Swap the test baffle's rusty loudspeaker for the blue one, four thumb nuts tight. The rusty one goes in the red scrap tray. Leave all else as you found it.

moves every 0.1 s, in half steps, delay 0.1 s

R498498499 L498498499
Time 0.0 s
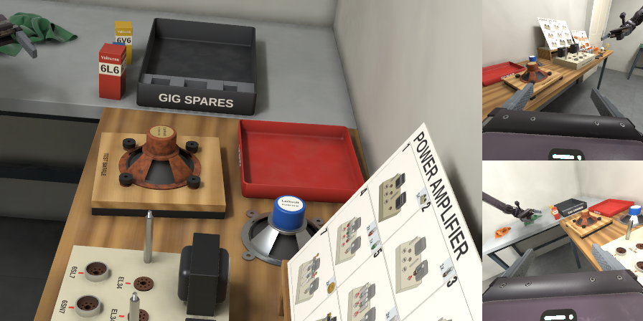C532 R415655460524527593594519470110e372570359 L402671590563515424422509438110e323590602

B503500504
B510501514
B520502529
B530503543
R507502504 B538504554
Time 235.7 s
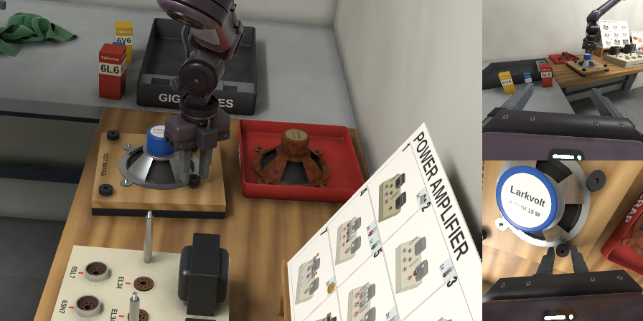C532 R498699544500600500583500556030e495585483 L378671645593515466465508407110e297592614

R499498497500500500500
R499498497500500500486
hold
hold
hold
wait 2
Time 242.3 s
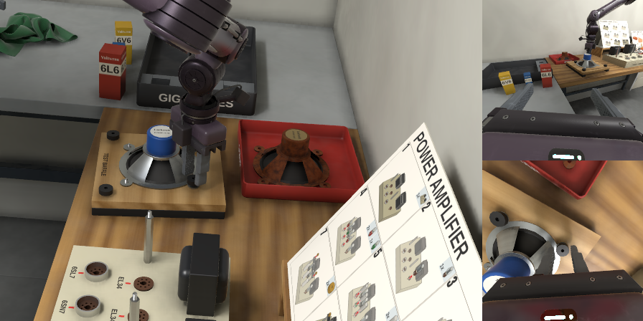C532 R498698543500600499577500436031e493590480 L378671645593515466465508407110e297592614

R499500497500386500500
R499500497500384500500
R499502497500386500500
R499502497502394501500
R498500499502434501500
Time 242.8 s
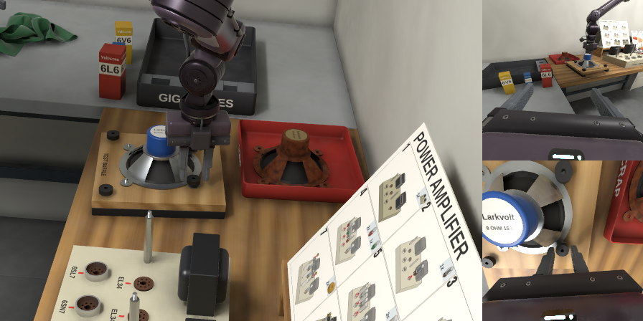C532 R498699543500600500592500538031e495586482 L378671645593515466465508407110e297592614

R499498497500476500500
hold
hold
R499500497500502500486
hold
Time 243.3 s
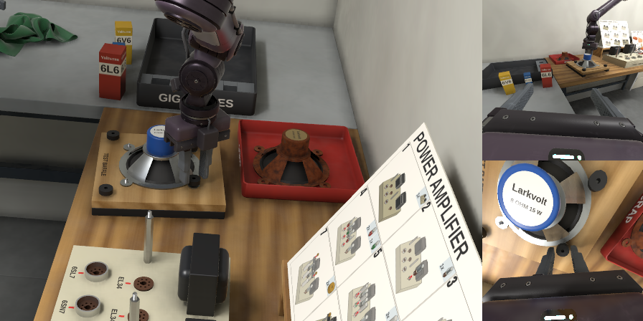C532 R498699543500600500583500556031e495586483 L378671645593515466465508407110e297592614

hold
R501500498
hold
hold
R501500498500508500500
R499500497500548500500
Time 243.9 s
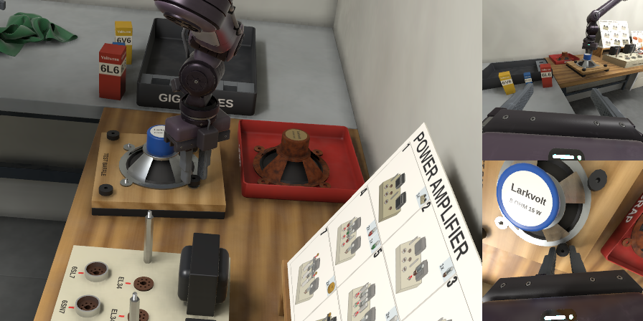C532 R498699543500600500584500554025e495586483 L378671645593515466465509407110e297592614

R499500497500592500500e497510498
R499500497500610500500
R499500497500614500500
R501500498500616500500
R501500498500614500500
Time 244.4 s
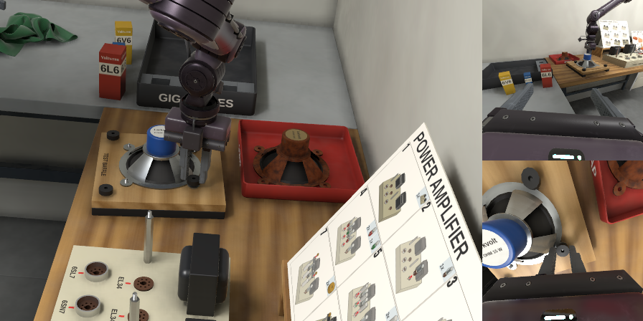C532 R498699543500600500591500459025e493590480 L378671645593515466465509407110e297592614

R501500498501614498500
R501500498501614498500
R499500497500614500500
R498500496500614500500
R497500498500616500500
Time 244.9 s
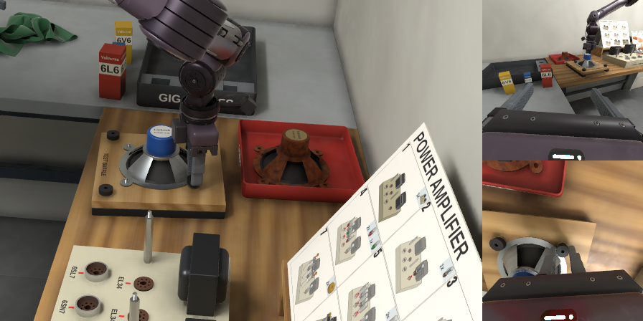C532 R498699543500600500506500400023e490595477 L378671645593515466465508407110e297592614

R497500498500616500500
R498500499500614500500
R498500499500614500500e492514502
R498500499500614500500
R498500499500614500500
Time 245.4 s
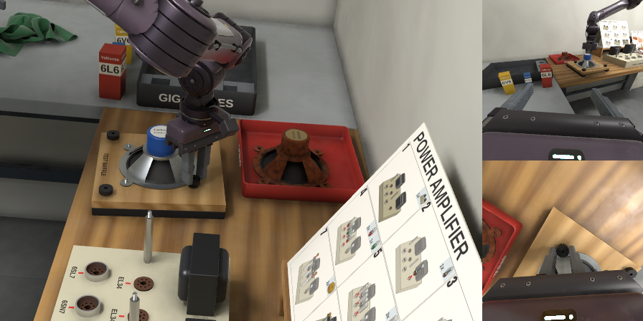C532 R498699543500600500414500448023e488599476 L378671645593515466465509407110e297592614

R498500499502616501500
R500500500502616501500
R500500500500614500500
R500500500500614500500
R500500500500616500500
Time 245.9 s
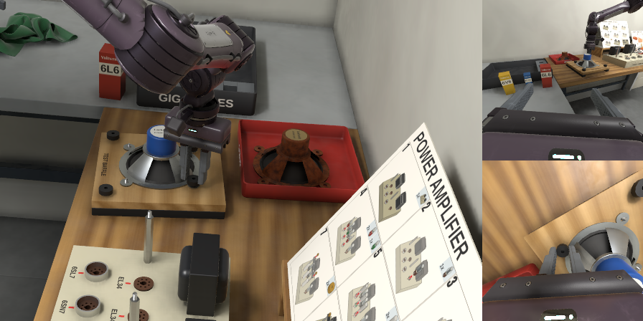C532 R498699543500600499415500552023e483605475 L378671645593515466465509407110e297592614

R500500500501616498500
R502500501501614498500
R503500499501606498500e487516501
R501500498501566498500
R501500498500524500500
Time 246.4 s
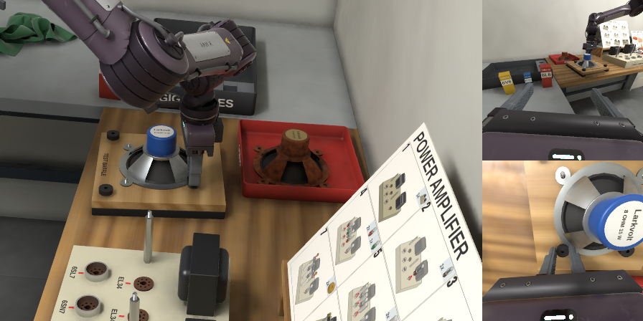C532 R498699543500600500492500600023e480610474 L378671645593515466465509407110e297592614

hold
hold
R501500498501498498510
R501500498501498498507
R501500498500500500500
